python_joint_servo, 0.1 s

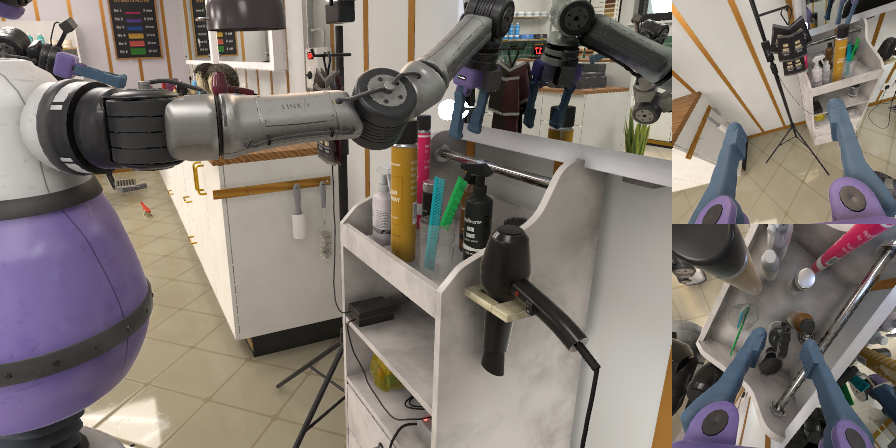R joints 87 58 -41 42 -116 112 -78, 525 -645 1094, 18 16 -97, 83 -55 6, 44. L joints 56 33 -22 133 -112 79 20, 436 84 1197, 55 -76 -35, -81 -59 1, 100. Torso joints 217. Camera -551 -704 1246, 91 28 -31, 29 -96 -3
right.servo_j([1.518, 1.011, -0.709, 0.727, -2.020, 1.954, -1.362])
right.gripper.move(0.044)
left.servo_j([0.983, 0.568, -0.389, 2.319, -1.949, 1.384, 0.350])
left.gripper.move(0.100)
torso.move(0.217)

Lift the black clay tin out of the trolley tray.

right.servo_j([1.568, 0.935, -0.891, 0.700, -2.232, 1.982, -1.354])
left.servo_j([0.984, 0.568, -0.389, 2.319, -1.948, 1.384, 0.350])
